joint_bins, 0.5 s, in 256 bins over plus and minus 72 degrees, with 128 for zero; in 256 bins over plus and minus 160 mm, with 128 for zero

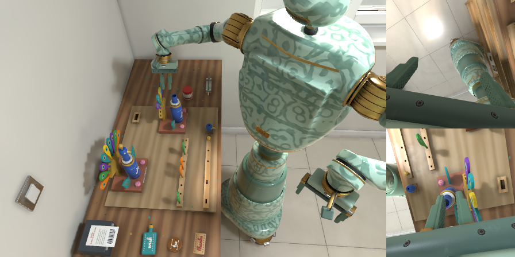R joints -43 43 54 126 115 -116 -5, 215 -478 295, 24 21 -95, 66 -75 0, 20. L joints 112 73 -110 138 126 -103 96, 291 288 387, 0 0 -100, 0 -100 0, 110. Torso joints 563. Base. Camera 709 253 1126, -39 -45 -80, -71 70 -5

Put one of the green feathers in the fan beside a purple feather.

154 161 66 142 100 145 177 53 128 128 128 128 128 128 128 255 128 128 128 128
